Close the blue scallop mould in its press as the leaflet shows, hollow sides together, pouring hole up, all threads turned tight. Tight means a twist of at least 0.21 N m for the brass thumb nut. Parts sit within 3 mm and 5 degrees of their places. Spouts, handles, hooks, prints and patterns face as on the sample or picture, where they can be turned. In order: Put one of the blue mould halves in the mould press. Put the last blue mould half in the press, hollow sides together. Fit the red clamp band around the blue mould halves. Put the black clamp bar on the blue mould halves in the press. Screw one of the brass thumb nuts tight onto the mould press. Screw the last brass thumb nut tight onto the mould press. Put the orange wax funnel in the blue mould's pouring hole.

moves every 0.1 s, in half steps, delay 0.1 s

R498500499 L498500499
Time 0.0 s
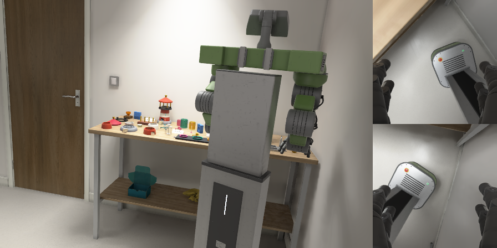C512 R660613629493600507600507503126t518426647i518574647m482574647r482426647e634579560 L592613667512599498556491418126t518574647i518426647m482426647r482574647e548580607

R498494499 L498494499
R500480497e500482500 L500480500e500482500
R501464498e500466500 L501464498e500466500
R500450500e500452500 L500450497e500452500
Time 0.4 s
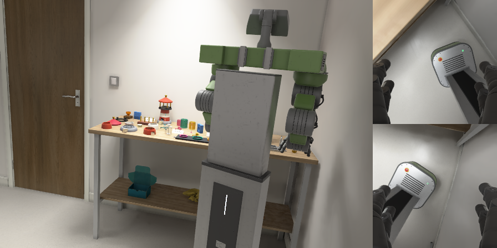C512 R661610629493600507600507503126t518426647i518574647m482574647r482426647e635576560 L592610668512599498556491418126t518574647i518426647m482426647r482574647e548576607

R498448499e500450500 L498448499e500450500
R498448499e500450500 L498446499e500448500
R498452499e500452500 L498452499e500452500
R498456499e500456500 L500458497e500456500
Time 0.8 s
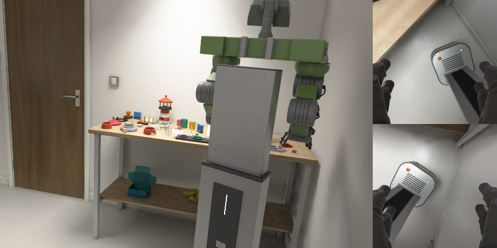C512 R661599629493600507600507503126t518426647i518574647m482574647r482426647e635565560 L591599667512599498556491418126t518574647i518426647m482426647r482574647e548566607

R498470499e500466497 L500470500e500468497
R500486500e500482497 Le500482497
R501496498e500496500 L498496499
hold
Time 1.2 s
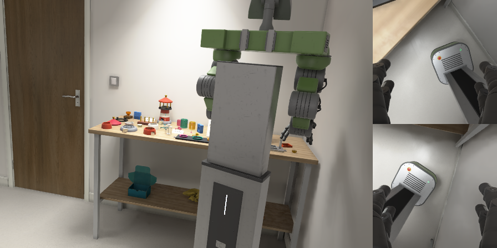C512 R660595629493600507600507503126t518426647i518574647m482574647r482426647e634561560 L592595668512599498556491418126t518574647i518426647m482426647r482574647e548561607

hold
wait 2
B501504502
B503510504
B506518508
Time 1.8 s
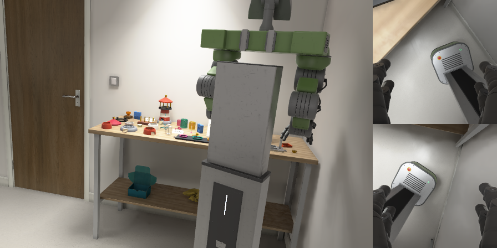C512 R660595629493600507600507503126t518426647i518574647m482574647r482426647e634561560 L591595668512599498556491418126t518574647i518426647m482426647r482574647e547561607

B508526511
B509533514
B511539516
B513545519
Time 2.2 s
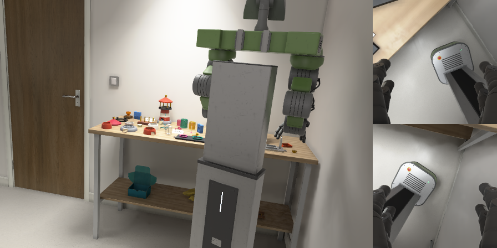C512 R653595639493599507600507506126t518426647i518574647m482574647r482426647e628561569 L582595675512599498559492420126t518574647i518426647m482426647r482574647e540561614

B514551522
B515555524
B517559526
B518563527
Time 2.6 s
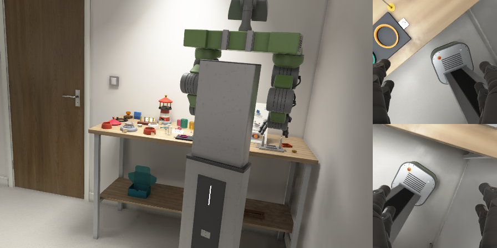C512 R632595662492600506599507512126t518426647i518574647m482574647r482426647e610561593 L559595693512599499564491424126t518574647i518426647m482426647r482574647e519561631

B518566528
B518568529
B519569530
B519570530
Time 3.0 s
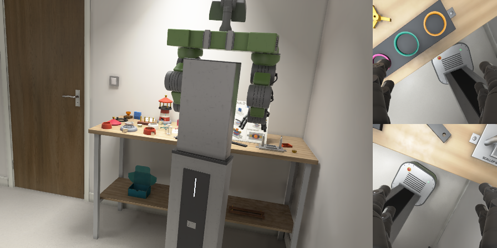C512 R609595683492600505598507519126t518426647i518574647m482574647r482426647e595561611 L534595710512599500569491428126t518574647i518426647m482426647r482574647e501561642

B519570530
B519569530
B519567529
B518563527
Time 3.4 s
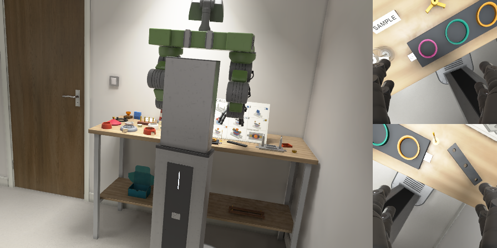C512 R579595707492600505596507528126t518426647i518574647m482574647r482426647e571561634 L502595727512599501575491435126t518574647i518426647m482426647r482574647e475561657

B517560526
B515556524
B514551522
B513546519
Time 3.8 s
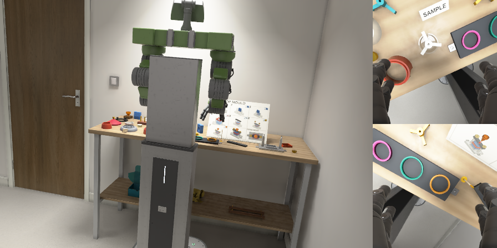C512 R551595726491600504594507535126t518426647i518574647m482574647r482426647e549561652 L473595740513599502580491441126t518574647i518426647m482426647r482574647e452561668

B512539517
B509533514
B507526512
B506519508
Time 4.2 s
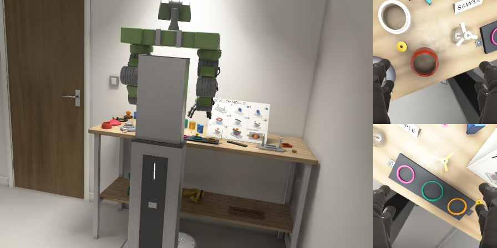C512 R532595738491600503592507539126t518426647i518574647m482574647r482426647e534561663 L453595748513599502583491445126t518574647i518426647m482426647r482574647e436561675

B504512505
hold
hold
hold
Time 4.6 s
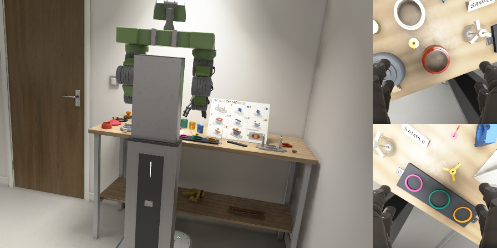C512 R525595741491600503591507541126t518426647i518574647m482574647r482426647e528561667 L446595750512599503584491446126t518574647i518426647m482426647r482574647e430561677

hold
R498500499
hold
hold
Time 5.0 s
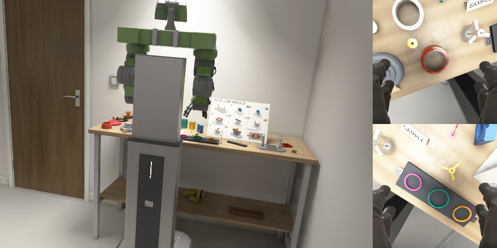C512 R526595740491600504591507541126t518426647i518574647m482574647r482426647e528561667 L448595749512599503584491446126t518574647i518426647m482426647r482574647e430561677

hold
hold
hold
R502500507503500500500t500503500i500497500m500497500r500503500
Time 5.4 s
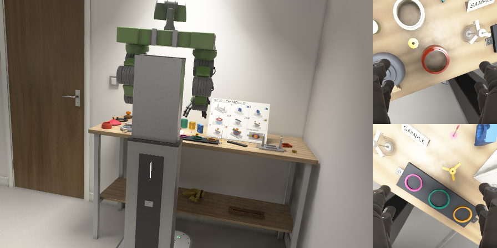C512 R526595741491600503591507541126t518426647i518574647m482574647r482426647e528561667 L447595750512599503584491446126t518574647i518426647m482426647r482574647e430561677

R504502521504500498500t500509500i500491500m500491500r500509500
R506504542510500497500t500512500i500489500m500489500r500512500
R510504563514500495500t500510500i500489500m500489500r500511500
R514506584516500495500t500507500i500489500m500489500r500511500
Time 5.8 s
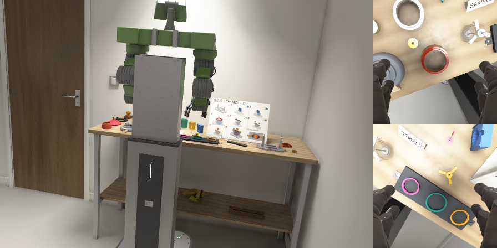C512 R527596747492599508591504541110t518437647i518563647m482563647r482437647e529564673 L447595749512599503584491446126t518574647i518426647m482426647r482574647e430561677

R519508597518500493500t500505500i500489500m500489500r500511500
R523510603516500492500t500505500i500489500m500489500r500511500
R525512597509500492500t500506500i500489500m500489500r500511500
R526512582496500495500t500507500i500489500m500489500r500511500
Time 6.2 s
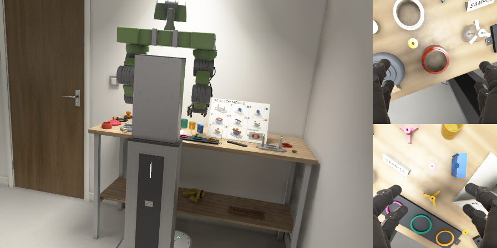C512 R530598764496599517591497541091t518444647i518551647m482551647r482449647e529568684 L447595750512599503584491446126t518574647i518426647m482426647r482574647e430561677

R524512568488500496500t500508500i500489500m500489500r500511500
R521510551482500497500t500509500i500489500m500489500r500511500
R517508533480498497500t500509500i500488500m500488500r500512500
R513504520484498498500t500509500i500489500m500489500r500511500
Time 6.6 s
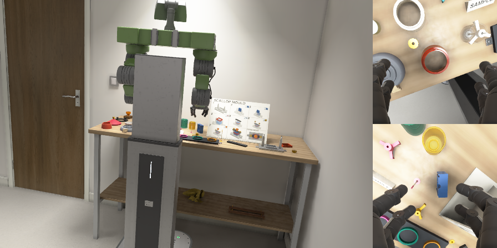C512 R535601779499600509591497542068t518454647i518538647m482538647r482462647e531564701 L447595750512599503584491446126t518574647i518426647m482426647r482574647e430561677

R507502510490500500500t500510500i500494500m500494500r500506500
Rt500512499i500496499m500496499r500504499
Rt500503499i500494498m500494498r500506498
Rt500512497i500480494m500480494r500520494
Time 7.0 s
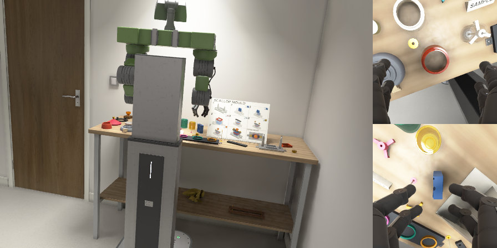C512 R537602782500600500591500542043t518468647i518528647m482528647r482472647e531560708 L447595750512599503584491446126t518574647i518426647m482426647r482574647e430561676

Rt500504500i500500501m500500501r500499500
Rt500508499i500494499m500494499r500506499
Rt500499502i500510503m500510503r500490503
R501504498t500498501i500507501m500507501
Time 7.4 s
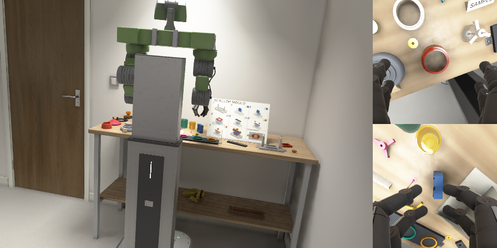C512 R537602782500600500591500542028t518476645i518519645m482519645r482481645e531560708 L447595750512599503584491446126t518574647i518426647m482426647r482574647e430561677

R502512497
R506524495500502500500t500499500
R509538494
R512548494500502500500
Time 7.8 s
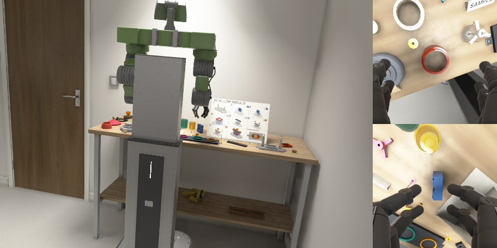C512 R537604782500600500591500542038t518473647i518527646m482527646r482473647e532561707 L447595750512599503584491446126t518574647i518426647m482426647r482574647e430561677

R509548494500502500500
R505542496501502498500
R501538498e500526497 Le500498500
R500534497
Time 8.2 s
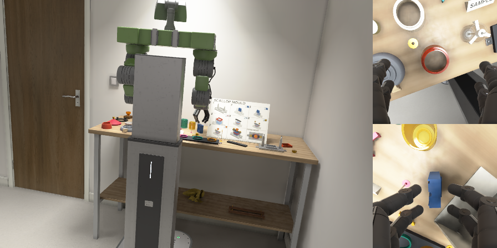C512 R539614781500600500591500541038t518473647i518527646m482527646r482473647e532566706 L447595750512599503584491446126t518574647i518426647m482426647r482574647e430561677

R500530497
R500522497
R500516497
R500510497
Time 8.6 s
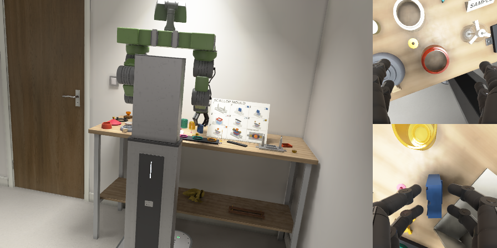C512 R539620781500600500591500541038t518473647i518527646m482527646r482473647e532570705 L447595750512599503584491446126t518574647i518426647m482426647r482574647e430561676

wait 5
R500498497
hold
hold
R500498497t500503500i500497500m500497500r500503500
Rt500508500i500492500m500492500r500509500
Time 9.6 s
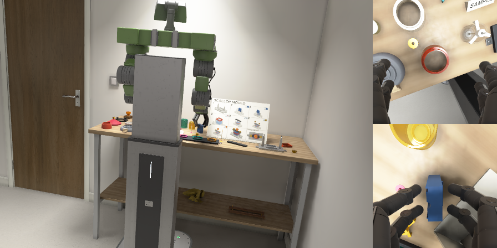C512 R539622781500600500591500541038t518473647i518527646m482527646r482473647e532571705 L447595750512599503584491446126t518574647i518426647m482426647r482574647e430561676

Rt500512500i500488500m500488500r500512500
Rt500506500i500495500m500495500r500505500
Rt500505499i500493498m500493498r500507498
Rt500509496i500487495m500487495r500514494
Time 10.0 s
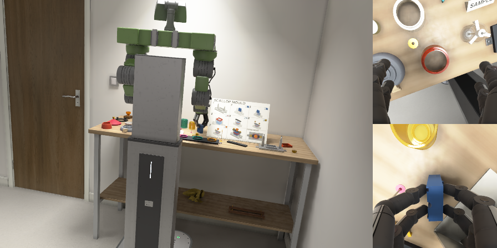C512 R539622781500600500591500541020t518482647i518519647m482519647r482482647e532571705 L447595750512599503584491446126t518574647i518426647m482426647r482574647e430561676

Rt500514494i500480492m500480492r500521491
Rr500519492
Rt500512495i500482493r500518493
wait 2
R500490497e500484503
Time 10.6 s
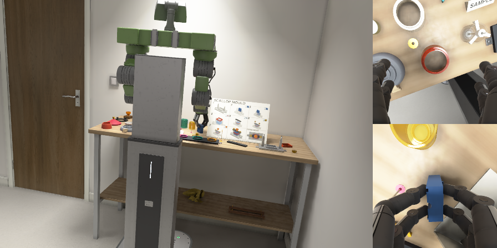C512 R539622781500600500591500541017t518484646i518517646m482517646r482484646e532571705 L447595750512599503584491446126t518574647i518426647m482426647r482574647e430561676

R500480497e500480503
R498460499e501480506
R500446497
R500424500
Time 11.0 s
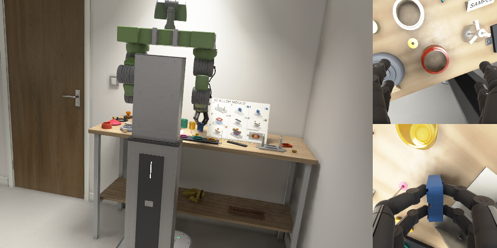C512 R539616781500600500591500541017t518484646i518517646m482517646r482484646e532568705 L447595750512599503584491446126t518574647i518426647m482426647r482574647e430560676

R500416497
R496410492
R491418483499498502500
R476438462500492500500
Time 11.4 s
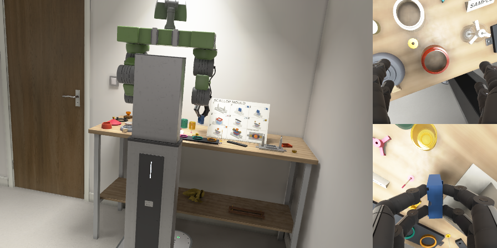C512 R539600780500600501591499541017t518484646i518517646m482517646r482484646e532560706 L447595750512599503584491446126t518574647i518426647m482426647r482574647e430560676

R465460441500488500500
R467482425498484499500
R484492422498482499500
R524500433499480502500
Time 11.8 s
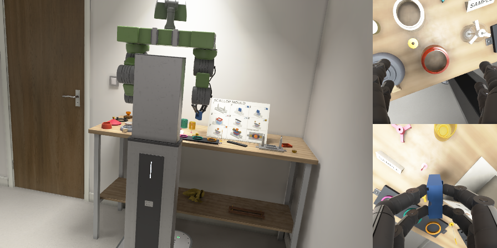C512 R533592768501600501587499549016t518484646i518517646m482517646r482484646e530555697 L447595750512599503584491446126t518574647i518426647m482426647r482574647e430560676

R564502448499480502500
R596502460497480500500e521512479
R609500465498482499500e523514490 Le500500500
R614500466498482499500
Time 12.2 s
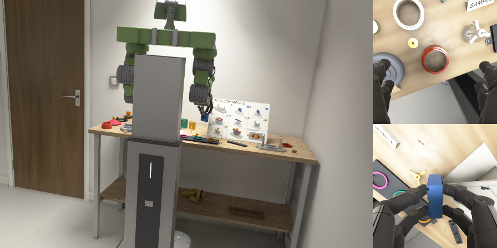C512 R546592758500600501580499561016t518484646i518517646m482517646r482484646e532557687 L447595749512599503584491446126t518574647i518426647m482426647r482574647e430560677

R612498465500480497500
R611498463500480497500
R611496463500480497500
R612498465498480499500
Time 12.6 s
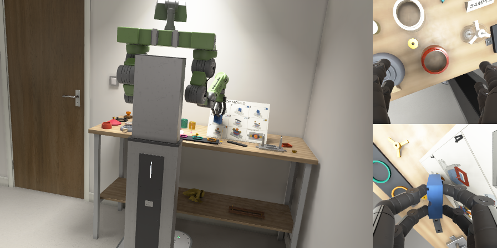C512 R570592752500600501571499571016t518484646i518517646m482517646r482484646e537559687 L447595750512599503584491446126t518574647i518426647m482426647r482574647e430560676

R614498466500480497500
R614498466500480497500e543494510
R612498465500480497500e546486509
R611498466500482497500e552484512
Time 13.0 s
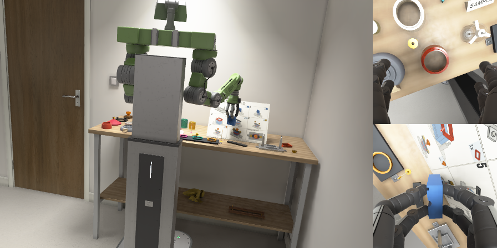C512 R593592745500600501560499580016t518484646i518517646m482517646r482484646e545558689 L447595750512599503584491446126t518574647i518426647m482426647r482574647e430560676

R612498465500482497500e556486512
R611496466500480497500e559482512
R611496466500480497500e563478510
R611498466501480496500e567480511
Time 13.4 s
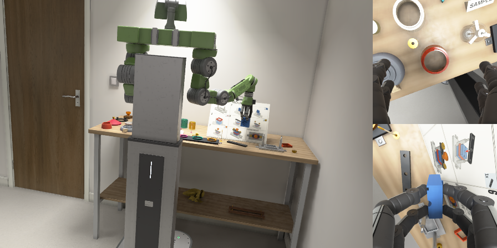C512 R616592738500600500548500588016t518484646i518517646m482517646r482484646e557554691 L447595749512599503584491446126t518574647i518426647m482426647r482574647e430560676

R609498465501480496500e568482506
R604496459500480497500e570490503 Le500498500
R597496448500480497500
R585498431501480498500
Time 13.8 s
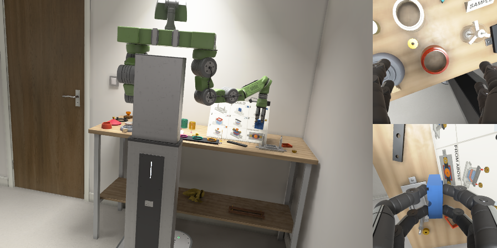C512 R640592729500600500534500594016t518484646i518517646m482517646r482484646e575550692 L448595750512599503584491446126t518574647i518426647m482426647r482574647e430560676

R572500419501482498500
R554506418498484499500
R542512429498486499500
R526516452498490499500
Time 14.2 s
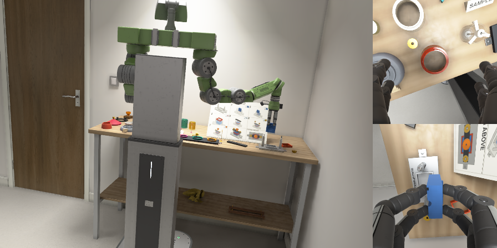C512 R652594715500600500524500597016t518484646i518517646m482517646r482484646e582549688 L448595749512599503584491446126t518574647i518426647m482426647r482574647e430560676

R514516475
R503510492
hold
hold
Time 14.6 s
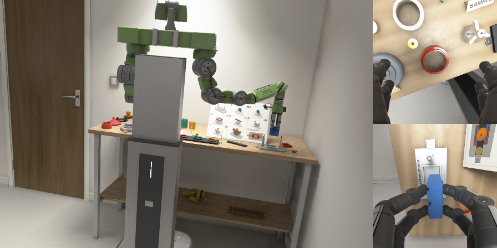C512 R655597710500600500520500598016t518484646i518517646m482517646r482484646e584551686 L447595750512599503584491446126t518574647i518426647m482426647r482574647e430560676

hold
hold
R497498498
R496498499
hold
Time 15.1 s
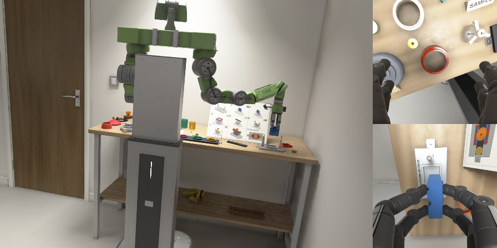C512 R655597710500600500521500598016t518484646i518517646m482517646r482484646e584551686 L447595749512599503584491446126t518574647i518426647m482426647r482574647e430560676

R496496499
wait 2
R497498498
R497502498
R497508498
R496520499
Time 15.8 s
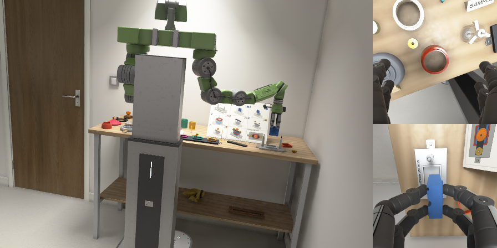C512 R655597710500600500521500598016t518484646i518517646m482517646r482484646e584551686 L447595749512599503584491446126t518574647i518426647m482426647r482574647e430560676

R494534498
R493544500503498500500
R494550498
R494548498
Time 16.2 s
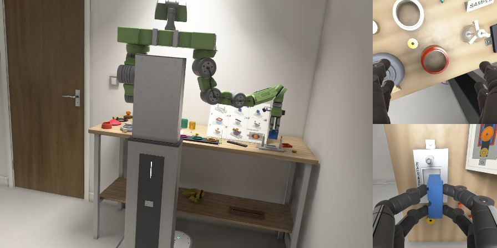C512 R654605710500600501520499598016t518484646i518517646m482517646r482484646e582557685 L447595750512599503584491446126t518574647i518426647m482426647r482574647e430560676

R494544498
R496534499501500498500
R496526499
R498518499
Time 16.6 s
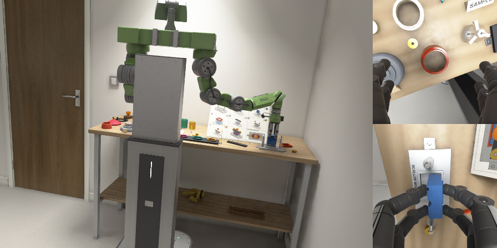C512 R654613710500600501520499598016t518484646i518517646m482517646r482484646e581560685 L447595749512599503584491446126t518574647i518426647m482426647r482574647e430560676

R497512500
R497510500
R497504500
R498502499
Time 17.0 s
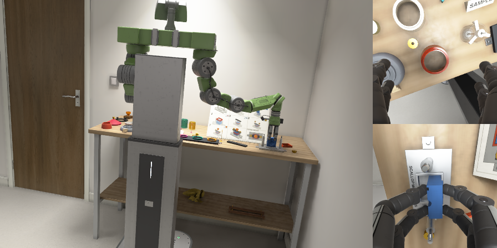C512 R654617711501600501520499598016t518484646i518517646m482517646r482484646e581561685 L447595749512599503584491446126t518574647i518426647m482426647r482574647e430560676

hold
hold
hold
Rt500509497i500486495m500486495r500513496
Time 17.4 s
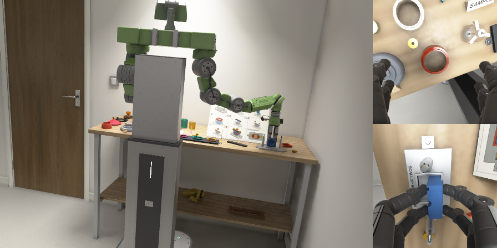C512 R654617711501600501520499598016t518484646i518517646m482517646r482484646e581562685 L447595749512599503584491446126t518574647i518426647m482426647r482574647e430560676

Rt500503499i500495499m500495499r500504499
Rt500499500i500501500m500501500r500499500
Rt500499500i500501500m500501500r500499500
Rt500498500i500502500m500502500r500499500
Rt500498500i500502500m500502500r500498500
Rt500494500i500505500m500506500r500494500
Rt500494500i500506500m500506500r500493500
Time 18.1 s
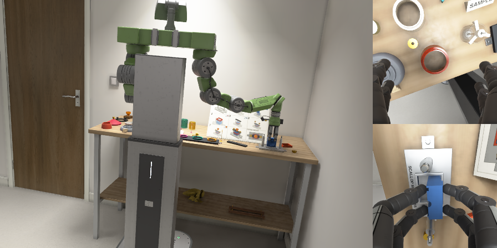C512 R654617711501600501520499598022t518481646i518519646m482520646r482482646e581562685 L448595749512599503584491446126t518574647i518426647m482426647r482574647e430560676

Rt500495500i500505500r500494500
hold
hold
Ri500501500m500501500
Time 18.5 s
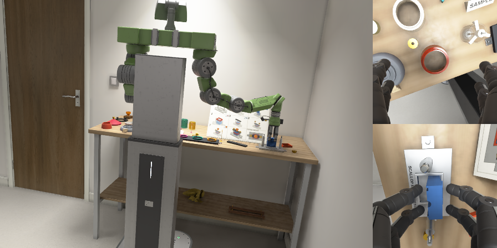C512 R654617711501600501520499598035t518474646i518525646m482525646r482474646e581562685 L447595749512599503584491446126t518574647i518426647m482426647r482574647e430560676

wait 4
R496490499 L494500508503500500500t500498500i500502500m500502500r500498500
R496478499 L489500517506500502500t500493500i500507500m500507500r500493500
R497460500 L483502535510498503500t500488500i500512500m500512500r500488500
R495444504500498500500 L477502553518498503500t500489500i500511500m500511500r500489500
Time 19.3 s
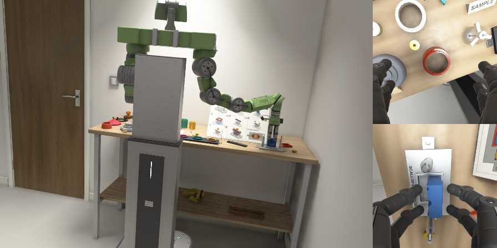C512 R654616711501600501520499598035t518474646i518526646m482526646r482474646e581561685 L447595751512599504584493446125t518571647i518429647m482429647r482571647e430561677

R479440514500494500500 L469504574524496505500t500492500i500511500m500511500r500489500
R460450530500488500500 L462506589530496507500t500494500i500511500m500511500r500489500
R432468546500480500500 L459506600532496507500t500495500i500511500m500511500r500489500
R412486553500472500500 L457506606535496507500t500495500i500511500m500511500r500489500
